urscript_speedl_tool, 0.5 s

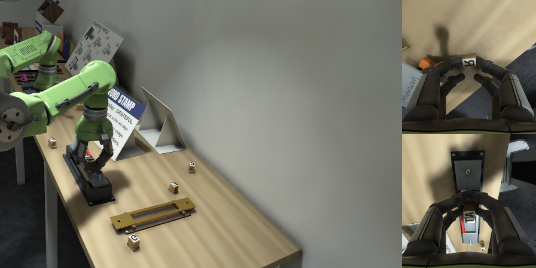R -211 533 812, 0 100 0, -83 0 -55, 0, tips 18 -7 146, 18 6 146, -18 18 147, -18 -18 147. L -485 573 1193, 0 100 0, -31 0 -95, 22, tips 18 19 147, 18 -19 147, -18 -16 147, -18 18 146. Base. Camera 600, 8 43 90, 98 -18 0

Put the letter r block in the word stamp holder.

speedl(in_tool([0.000, 0.000, 0.000, 0.00, 0.00, 0.00]), a=5) # right
rq_move(254) # right
set_thumb([0.000, 0.000, 0.000]) # right
set_index([0.000, 0.000, 0.000]) # right
set_middle([0.000, 0.000, 0.000]) # right
set_ring([0.000, 0.000, 0.000]) # right
speedl(in_tool([0.000, 0.000, 0.000, 0.00, 0.00, 0.00]), a=5) # left
rq_move(210) # left
set_thumb([0.000, 0.009, -0.001]) # left
set_index([0.000, -0.007, 0.000]) # left
set_middle([0.000, 0.015, 0.000]) # left
set_ring([0.000, -0.012, 0.000]) # left
set_base([0.000, 0.000, 0.000])
